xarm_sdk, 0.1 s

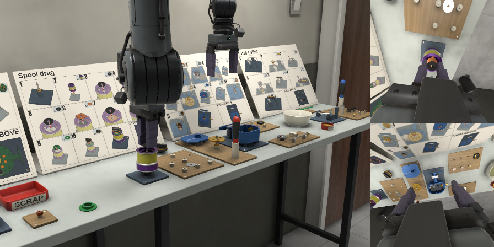R 379 -320 1033, 0 0 -100, 0 -100 0, 94. L 257 81 901, 0 0 -100, -100 3 0, 27. Camera -637 734 1254, 72 -64 -27, -66 -75 0
right.set_servo_cartesian([379.3, -320.1, 1033.0, -180.0, 0.0, 0.0])
right.set_gripper_position(850)
left.set_servo_cartesian([257.2, 81.1, 900.7, -179.9, 0.0, -91.9])
left.set_gripper_position(243)

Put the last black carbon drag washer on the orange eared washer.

left.set_servo_cartesian([257.3, 80.6, 896.7, -179.9, 0.0, -92.0])
left.set_gripper_position(208)
